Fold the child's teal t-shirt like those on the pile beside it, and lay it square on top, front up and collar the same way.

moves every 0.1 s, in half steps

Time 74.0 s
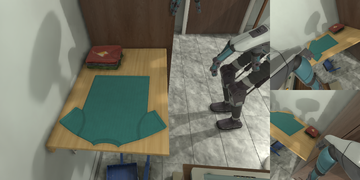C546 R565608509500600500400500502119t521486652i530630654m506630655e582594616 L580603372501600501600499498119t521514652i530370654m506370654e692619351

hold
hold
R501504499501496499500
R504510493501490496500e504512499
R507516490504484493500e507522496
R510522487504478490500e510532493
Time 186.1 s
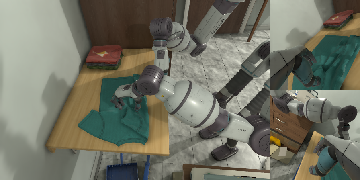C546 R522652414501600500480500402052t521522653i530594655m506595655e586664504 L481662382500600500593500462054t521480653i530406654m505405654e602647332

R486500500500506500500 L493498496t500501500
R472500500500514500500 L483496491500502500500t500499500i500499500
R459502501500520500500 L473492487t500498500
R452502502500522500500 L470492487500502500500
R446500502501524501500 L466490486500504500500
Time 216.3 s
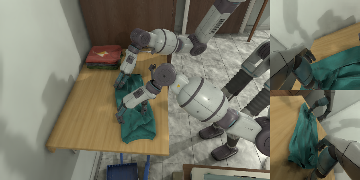C546 R469669438457590512468497405107t521494653i530622654m506622655e587664507 L485663370487599494591514540083t522494653i529391655m506390654e612653333

L508502503500496503500t500494500i500507500m500505500
Ri502496502 L507506501500496500500t500495500m500505500
L504508501500496494500t500495500i500505500m500505500
L501512501504496487500t500495500i500505500m500505500
L499514501507498485500t500496500i500505500m500505500
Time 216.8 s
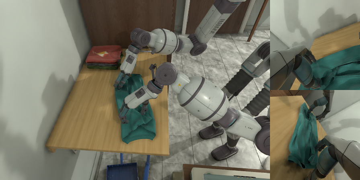C546 R469668438457590512467497405107t521494653i530622655m506622655e587664507 L487664371490599495590511543066t522485653i529399655m506398655e612654335

L497516500509498483500t500496500m500505500
Ri501497500 L496514499510500482500t500494500i500504500m500502500
L496516499509500480500t500488499i500508499m500504499
L494512497507500485500t501486499i500510499m500505499e477488500
L496508499504500490500t500491499i500507499
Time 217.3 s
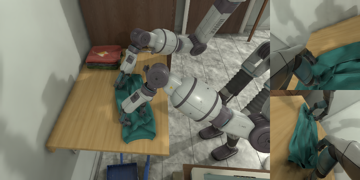C546 R469669438457590512468497405107t521494653i530622655m506622655e587664507 L487668371505600503590495544046t522474652i529409654m506405654e607652337

L499502499t500497500m500504500
Lm500503500
Lt500502501i501500501
Lt500502501
Lm500501501
Li500501500m500502501
L497502500
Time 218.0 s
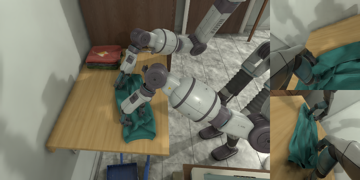C546 R469669438457590512468497405107t521494653i530622655m506622655e587664507 L487668371506600504590493544041t522472653i530411655m506410654e606652336

hold
Li500501500
Ri502497501 L500502500
hold
Lm500501500
R499508501
L499504501
L500506500
Ri501497500
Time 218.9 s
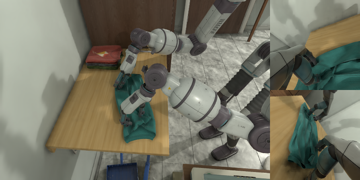C546 R469668438457590512468497405107t521494653i530622655m506622655e587664507 L487669371506600504590493544040t522472653i530412654m506412655e606652336

hold
L499506501
hold
L500506500
hold
Ri501497501 L497502500500502500500t500503500i500497500m500497500
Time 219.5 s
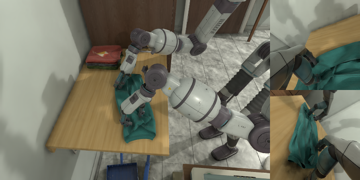C546 R469669438457590512467497406107t521494653i530622654m506622655e587664507 L487669371506600503590493544040t522472653i530413654m506412655e607652336

L496500499500504500500t500501500i500498500m500498500
L494500500500504500500t500505500i500494500m500495500
L494500500500504500500t500502500i500497500m500498500
Ri501497501 L494500500500504500500t500505500i500493500m500495500
L496500499500504500500t500501500i500497500m500499500
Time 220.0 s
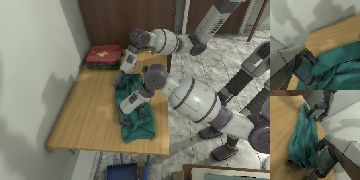C546 R469669438457590512468497405107t521494653i530622654m506622655e587664507 L486669371506600503591494541048t521476653i530408654m506408654e606651336

L496500499500506500500t500504500i500493500m500496500
L493500499t500502500i500497500m500499500
L493502499499504501500t500505500i500494500m500495500
Ri502497501 L494502500499504501500t500502500i500500501m500498500
L496502499500504500500t500505500i500497500m500495500
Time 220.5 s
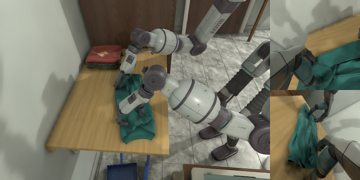C546 R469669438457590512468497405107t521494653i530622655m506622655e587664507 L485669370505600502593494537059t521481653i530401654m506403654e606651335

L496500499500504500500t500502500i500501500m500498500
L494502497500504500500t500505500i500496500m500495500
Ri501497501 L494502500500506500500t500501500i500499500m500499500
L494502500t500504500i500495500m500496500
L496500499501504501500t500501500i500498500m500499500
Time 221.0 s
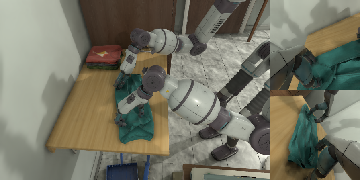C546 R469668438457590512468497405107t521494653i530622655m506622655e587664507 L484668370505600502594494534065t521485653i530399655m506399654e605650334

L496502499501504501500t500505500i500495500m500496500
L494502497500504500500t500501500i500499500m500499500
L493502499500504500500t500504500i500496500m500496500
L493500499499504501500t500501500i500499500m500498500
L496502499499506501500t500505500i500496500m500495500
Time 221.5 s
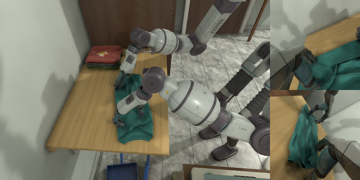C546 R469668438457590512468497405107t521494653i530622655m506622655e587664507 L483668370504600502595495530073t521489653i530395655m506395654e605649333

L496502499t500502500i500499500m500499500
L496502499500504500500t500505500i500496500m500496500
L494500497500504500500t500501500i500498500m500498500
L494500497500504500500t500504500i500495500m500495500
L494500497500504500500t500501500i500498500m500498500
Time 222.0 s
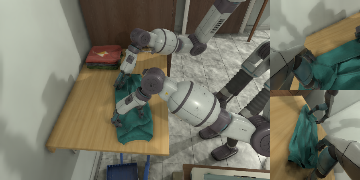C546 R469668438457590512468497405107t521494653i530622655m506622655e587664507 L482668369504600501596496526083t521493653i530390655m506390654e605649332

L494502497501504501500t500505500i500496500m500496500
Ri501498500 L494500497501506501500t500502500i500499500m500498500
L494502497t500505500i500495500m500495500
L494500497500504500500t500502500i500498500m500498500
L494502497500504500500t500505500i500495500m500495500
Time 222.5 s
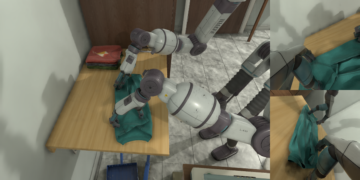C546 R469669438457590512468497405107t521494653i530622654m506622655e587664507 L481668368504600501597496522091t521498653i530386655m506386654e605648331

L494500497500504500500t500507500i500493500m500493500
Lt500510500i500491500m500490500
Lt501510499i500491500m500489500
Ri501497501 L500502500t501507499i500496500m500492500
Li500496499
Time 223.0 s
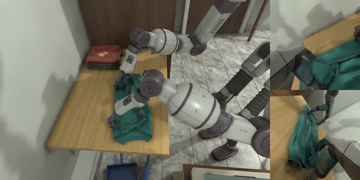C546 R469669438457590512468497405107t521494653i530622654m506622655e587664507 L480668368504600501598496521116t522511653i530375655m506373654e605648330

hold
hold
hold
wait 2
R499504501t500499500i501498501m500501500 L500494500499500501500t500498501i500503501m500502500
R499500501t500503500i501497500m500498500 L500488500
